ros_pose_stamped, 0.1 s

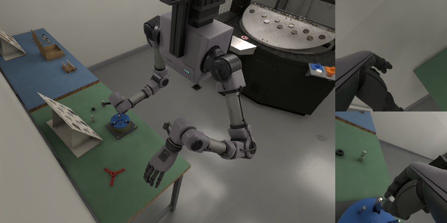R 251 -366 136, 0 -1 -100, -62 -78 1, 6, tips 15 33 124, 21 54 125, 5 53 125, -12 43 56, -28 40 51. L 441 269 409, 0 0 -100, -100 0 0, 96, tips 15 12 123, 26 -105 124, 5 -106 125, -16 -106 122, -40 -102 103. Base. Camera 722 572 1193, -49 -48 -72, -74 68 5
right_pose: {position: {x: 0.2508, y: -0.3660, z: 0.1359}, orientation: {x: 0.944, y: -0.329, z: 0.002, w: 0.007}}
right_gripper: {position: 0.0061}
right_thumb: {thumb_x: 0.0147, thumb_y: 0.0327, thumb_z: 0.1244}
right_index: {index_x: 0.0211, index_y: 0.0544, index_z: 0.1253}
right_middle: {middle_x: 0.0050, middle_y: 0.0533, middle_z: 0.1251}
right_ring: {ring_x: -0.0117, ring_y: 0.0426, ring_z: 0.0560}
right_little: {little_x: -0.0277, little_y: 0.0397, little_z: 0.0507}
left_pose: {position: {x: 0.4406, y: 0.2694, z: 0.4094}, orientation: {x: -0.707, y: 0.707, z: 0.000, w: 0.000}}
left_gripper: {position: 0.0960}
left_thumb: {thumb_x: 0.0150, thumb_y: 0.0120, thumb_z: 0.1231}
left_index: {index_x: 0.0259, index_y: -0.1054, index_z: 0.1244}
left_middle: {middle_x: 0.0050, middle_y: -0.1062, middle_z: 0.1253}
left_ring: {ring_x: -0.0161, ring_y: -0.1063, ring_z: 0.1217}
left_little: {little_x: -0.0397, little_y: -0.1020, little_z: 0.1032}
base: {forward: 0.0000, left: 0.0000, turn_left: 0.000}

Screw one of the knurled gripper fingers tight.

right_pose: {position: {x: 0.2505, y: -0.3660, z: 0.1369}, orientation: {x: 0.924, y: -0.382, z: -0.008, w: 0.009}}
right_gripper: {position: 0.0000}
right_thumb: {thumb_x: 0.0169, thumb_y: 0.0442, thumb_z: 0.1213}
right_index: {index_x: 0.0211, index_y: 0.0493, index_z: 0.1235}
right_middle: {middle_x: 0.0050, middle_y: 0.0477, middle_z: 0.1224}
right_ring: {ring_x: -0.0116, ring_y: 0.0426, ring_z: 0.0560}
right_little: {little_x: -0.0274, little_y: 0.0398, little_z: 0.0507}
left_pose: {position: {x: 0.4402, y: 0.2695, z: 0.4095}, orientation: {x: -0.707, y: 0.707, z: 0.000, w: 0.000}}
base: {forward: -0.0001, left: 0.0002, turn_left: 0.000}
